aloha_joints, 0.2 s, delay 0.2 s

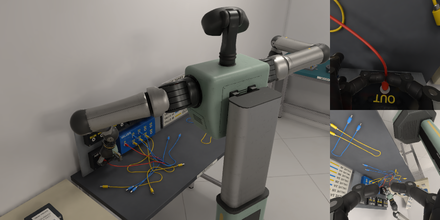R joints 67 101 -69 99 -82 39 -81, 343 -495 334, 8 57 -82, -99 14 0, 16, tips 0 -18 129, 23 101 130, 0 16 131, -23 102 129. L joints 62 68 -98 104 -41 -30 39, 488 392 71, 33 6 -94, -25 97 -3, 1, tips 0 11 129, 23 -77 145, 0 -7 131, -23 -78 145. Torso joints 874. Base. Camera -782 778 1077, 76 -45 -47, -52 -85 -2
[1.078, 1.191, -1.709, 1.810, -0.724, -0.518, 0.681, 0.01, 0.000, 0.011, 0.129, 0.023, -0.077, 0.145, 0.000, -0.007, 0.131, -0.023, -0.078, 0.145, 1.163, 1.769, -1.210, 1.730, -1.432, 0.676, -1.417, 0.13, 0.000, -0.018, 0.129, 0.023, 0.101, 0.130, 0.000, 0.016, 0.131, -0.023, 0.102, 0.129, 0.874, 0.000, 0.000, 0.000]

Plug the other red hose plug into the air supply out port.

[1.123, 1.167, -1.737, 1.768, -0.719, -0.495, 0.684, 0.00, 0.000, 0.002, 0.123, 0.023, -0.078, 0.146, 0.000, 0.008, 0.121, -0.023, -0.078, 0.145, 1.162, 1.762, -1.210, 1.725, -1.432, 0.673, -1.415, 0.13, 0.000, -0.018, 0.129, 0.023, 0.103, 0.129, 0.000, 0.016, 0.131, -0.023, 0.102, 0.130, 0.875, 0.000, 0.000, 0.000]
